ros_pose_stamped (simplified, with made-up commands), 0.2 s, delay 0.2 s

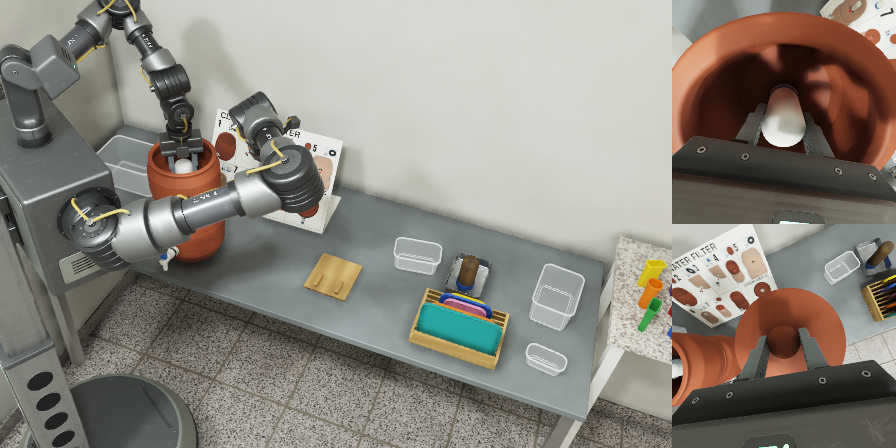R 569 -158 433, 49 19 -85, 36 -93 0, 41. L 442 150 287, 0 0 -100, 92 -39 0, 49. Base. Camera -226 -1240 1523, 49 54 -68, 78 -62 6
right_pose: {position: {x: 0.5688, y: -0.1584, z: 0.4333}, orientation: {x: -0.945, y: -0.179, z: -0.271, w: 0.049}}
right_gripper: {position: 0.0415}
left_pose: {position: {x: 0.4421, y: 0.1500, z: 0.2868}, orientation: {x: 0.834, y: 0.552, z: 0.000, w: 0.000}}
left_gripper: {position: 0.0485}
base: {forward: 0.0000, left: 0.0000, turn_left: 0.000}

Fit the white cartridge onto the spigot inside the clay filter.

right_pose: {position: {x: 0.5681, y: -0.1588, z: 0.4347}, orientation: {x: -0.944, y: -0.179, z: -0.271, w: 0.049}}
right_gripper: {position: 0.0316}
left_pose: {position: {x: 0.4426, y: 0.1488, z: 0.2866}, orientation: {x: 0.967, y: 0.256, z: -0.001, w: 0.000}}
left_gripper: {position: 0.0388}
